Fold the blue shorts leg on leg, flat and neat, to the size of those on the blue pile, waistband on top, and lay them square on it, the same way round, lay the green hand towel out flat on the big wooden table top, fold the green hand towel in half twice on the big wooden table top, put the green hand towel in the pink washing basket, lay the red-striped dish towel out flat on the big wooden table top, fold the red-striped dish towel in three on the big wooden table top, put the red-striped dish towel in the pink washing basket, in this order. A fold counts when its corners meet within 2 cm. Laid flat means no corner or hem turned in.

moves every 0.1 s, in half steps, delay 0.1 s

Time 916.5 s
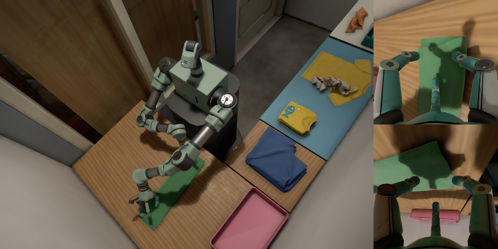C562 R453841365519591463598486516074t500455647i539523647m461523647e383805420 L390841289503576435403517516074t500545646i539478647m461477646e453769339

R485484508505494505500 L501482508
R486484510505494505500 L500478510
R484484510 L500476510
R484484510503496505500 L500474510
R484486510503496505500 L502476511
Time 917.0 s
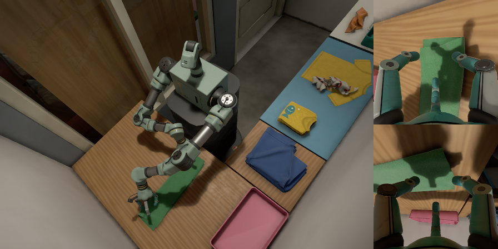C562 R449838366518593466597488519074t500455647i539523647m461523647e380800419 L389837290502576435403517516074t500545646i539478647m461477646e453765338

R484488510505494505500 L502474512
R484488510505494505500 L502474511
R484488510503494505500 L502476511
R485488508503494505500 L503476509
R485490508503494505500e489494504 L503476509
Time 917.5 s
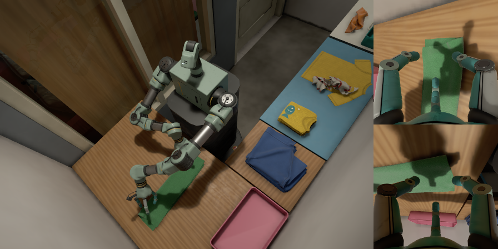C562 R446836368516594470597491523074t500455647i539523647m461523647e377795419 L390833292503576435403517516074t500545646i539478647m461477646e454761337

R485490508503494505500 L503476509
R485490508504494503500 L505478509
R487490508504494503500 L503476509
R487490508503494505500 L503476509
R487490508 L503476509
